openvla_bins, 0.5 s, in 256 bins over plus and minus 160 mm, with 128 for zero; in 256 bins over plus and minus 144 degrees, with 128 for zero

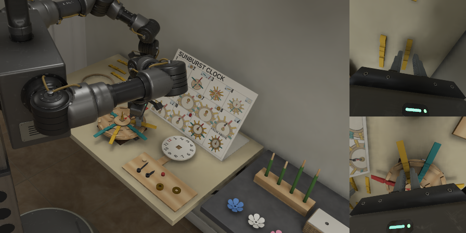R -144 21 1665, -7 69 72, -24 69 -68, 13. L -135 -149 1906, -10 77 63, 63 -44 64, 28. Base. Camera 1138, 10 -77 -63

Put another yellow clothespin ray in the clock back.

126 129 129 128 128 128 17 126 136 134 128 127 127 64 128 128 128
